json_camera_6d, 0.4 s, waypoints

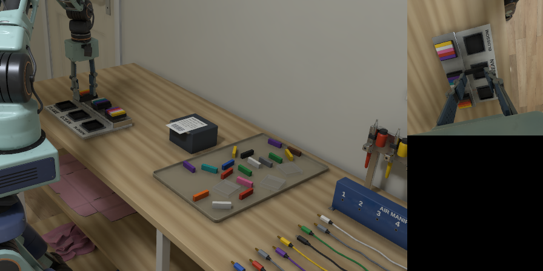R -409 -152 1713, -5 89 45, -74 27 -61, 49. Base. Camera 1533, 6 -89 -45
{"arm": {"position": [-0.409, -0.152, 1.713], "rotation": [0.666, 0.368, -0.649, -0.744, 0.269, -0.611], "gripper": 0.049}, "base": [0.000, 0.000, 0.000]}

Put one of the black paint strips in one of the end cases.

{"arm": {"position": [-0.480, -0.170, 1.775], "rotation": [0.651, 0.381, -0.656, -0.757, 0.263, -0.598], "gripper": 0.044}, "base": [0.000, 0.000, 0.000]}
